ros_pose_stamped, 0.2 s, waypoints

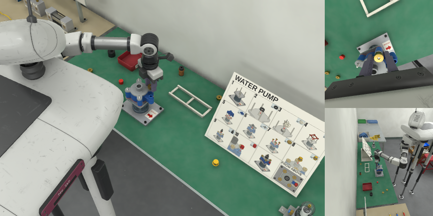R 648 -22 144, -1 1 -100, -44 -90 0, 32. Base. Camera -206 -543 1250, 55 30 -78, 47 -88 -1
pose: {position: {x: 0.6483, y: -0.0224, z: 0.1440}, orientation: {x: -0.974, y: 0.228, z: 0.005, w: 0.003}}
gripper: {position: 0.0320}
base: {forward: 0.0000, left: 0.0000, turn_left: 0.000}

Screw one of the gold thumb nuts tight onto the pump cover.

pose: {position: {x: 0.6482, y: -0.0222, z: 0.1438}, orientation: {x: -0.999, y: -0.035, z: 0.002, w: 0.004}}
base: {forward: -0.0001, left: 0.0000, turn_left: 0.000}
